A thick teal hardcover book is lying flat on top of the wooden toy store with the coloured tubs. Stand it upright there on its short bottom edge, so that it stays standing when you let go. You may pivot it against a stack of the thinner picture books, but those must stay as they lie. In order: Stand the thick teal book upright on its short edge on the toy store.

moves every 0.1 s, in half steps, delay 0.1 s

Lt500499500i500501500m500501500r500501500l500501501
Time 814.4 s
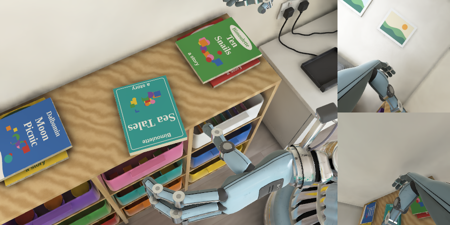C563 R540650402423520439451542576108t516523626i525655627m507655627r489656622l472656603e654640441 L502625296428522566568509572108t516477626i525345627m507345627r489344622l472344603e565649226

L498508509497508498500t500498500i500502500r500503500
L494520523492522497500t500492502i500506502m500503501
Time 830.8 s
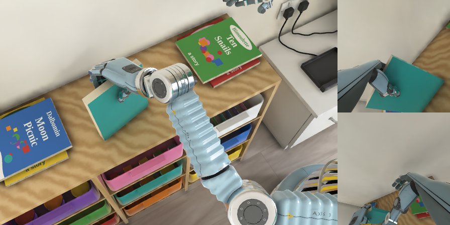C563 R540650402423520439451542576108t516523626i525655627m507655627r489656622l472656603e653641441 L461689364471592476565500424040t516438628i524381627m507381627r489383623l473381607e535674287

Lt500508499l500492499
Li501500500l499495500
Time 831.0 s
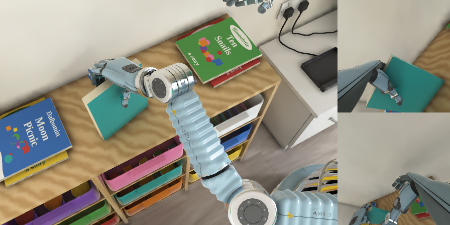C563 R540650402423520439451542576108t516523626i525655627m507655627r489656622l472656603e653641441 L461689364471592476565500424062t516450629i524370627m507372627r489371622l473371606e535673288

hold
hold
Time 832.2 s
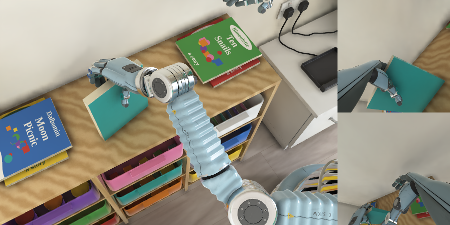C563 R540650402423520439451542576108t516523626i525655627m507655627r489656622l472656603e654641441 L461688364471592476565500424064t516451628i525371627m507370627r489370622l472367606e535673287

L503486502
L506476505
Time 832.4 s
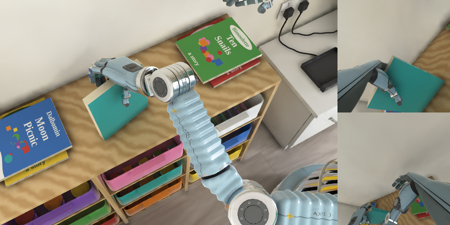C563 R540650402423520439451542576108t516523626i525655627m507655627r489656622l472656603e654641441 L461688364471592476565500424064t516451628i525371627m507370627r489370622l472367606e535673287

L511468509
L516456512
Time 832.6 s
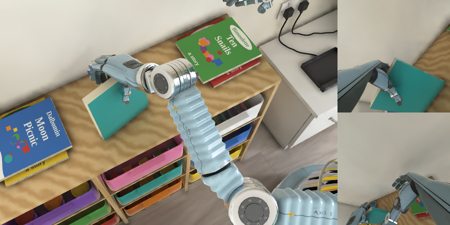C563 R540650402423520439451542576108t516523626i525655627m507655627r489656622l472656603e653641441 L462685365471592476565500424064t516451628i525371627m507370627r489370622l472367606e535672288

L518444516
L519434518
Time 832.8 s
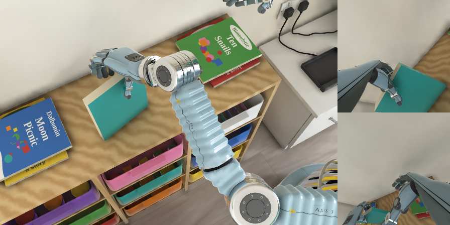C563 R540650402423520439451542576108t516523626i525655627m507655627r489656622l472656603e653641441 L464679366471592476564500424064t516451628i525371627m507370627r489370622l472367606e535669290

L522428517
L522430517
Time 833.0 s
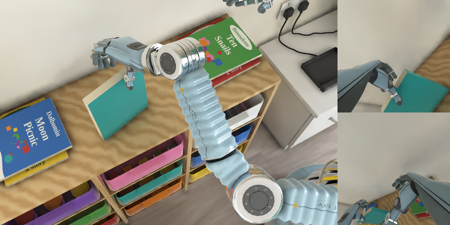C563 R540650402423520439451542576108t516523626i525655627m507655627r489656622l472656603e654641441 L466672368471592476565500424064t516451628i525371627m507370627r489370622l472367606e536665292

L521436519
L515450514
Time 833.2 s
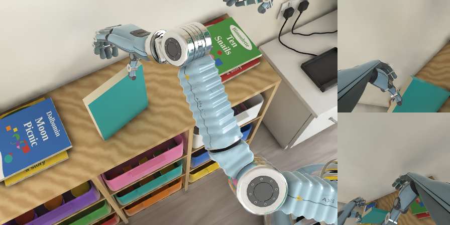C563 R540650402423520439451542576108t516523626i525655627m507655627r489656622l472656603e654641441 L468665370471592476564500424064t516451628i525371627m507370627r489370622l472367606e537660295

L511464509
L506482502
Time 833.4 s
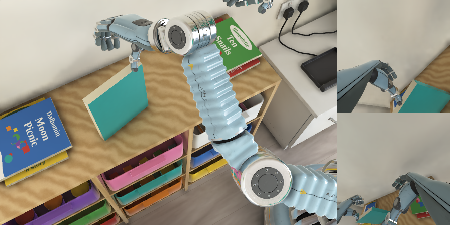C563 R540650402423520439451542576108t516523626i525655627m507655627r489656622l472656603e654641441 L470660372471592476565500424064t516451628i525371627m507370627r489370622l472367606e538656298

hold
L500500500
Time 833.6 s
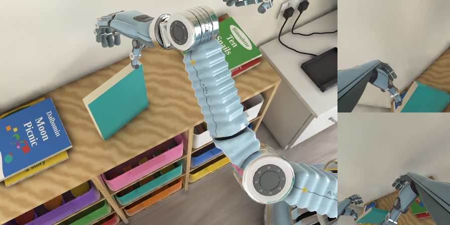C563 R540650402423520439451542576108t516523626i525655627m507655627r489656622l472656603e654641441 L470658372471592476565500424064t516451628i525371627m507370627r489370622l472367606e539654299

hold
hold
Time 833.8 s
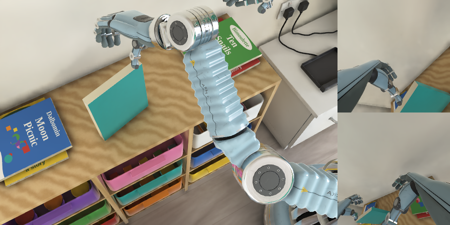C563 R540650402423520439451542576108t516523626i525655627m507655627r489656622l472656603e654641441 L470658372471592476565500424064t516451628i525371627m507370627r489370622l472367606e539654299

hold
hold
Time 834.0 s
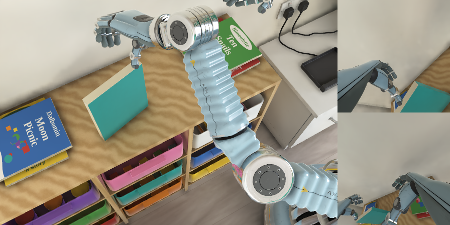C563 R540650402423520439451542576108t516523626i525655627m507655627r489656622l472656603e654641441 L470658372471592476565500424064t516451628i525371627m507370627r489370622l472367606e539654299

hold
hold
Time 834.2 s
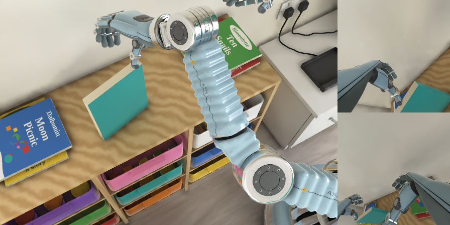C563 R540650402423520439451542576108t516523626i525655627m507655627r489656622l472656603e654641441 L470658372471592476565500424064t516451628i525371627m507370627r489370622l472367606e539654299

hold
hold
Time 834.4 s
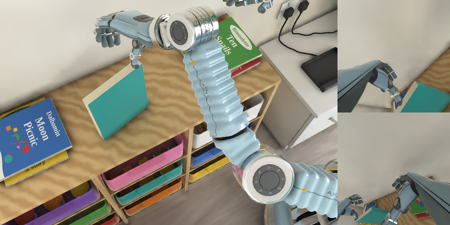C563 R540650402423520439451542576108t516523626i525655627m507655627r489656622l472656603e654641441 L470658372471592476565500424064t516451628i525371627m507370627r489370622l472367606e539654299

hold
hold
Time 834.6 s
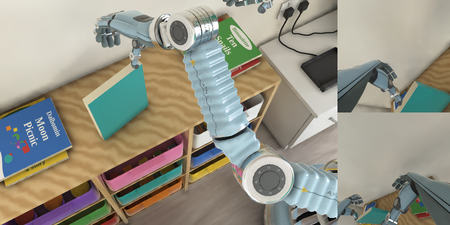C563 R540650402423520439451542576108t516523626i525655627m507655627r489656622l472656603e654641441 L470658372471592476565500424064t516451628i525371627m507370627r489370622l472367606e539654299

hold
hold
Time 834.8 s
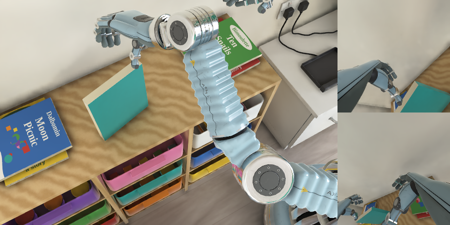C563 R540650402423520439451542576108t516523626i525655627m507655627r489656622l472656603e654641441 L470658372471592476565500424064t516451628i525371627m507370627r489370622l472367606e539654299

hold
hold
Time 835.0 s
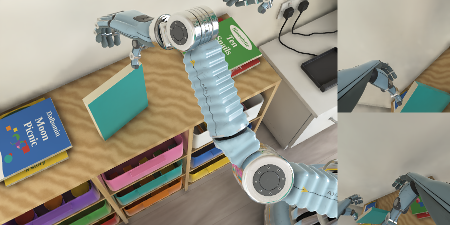C563 R540650402423520439451542576108t516523626i525655627m507655627r489656622l472656603e654641441 L470658372471592476565500424064t516451628i525371627m507370627r489370622l472367606e539654299

done
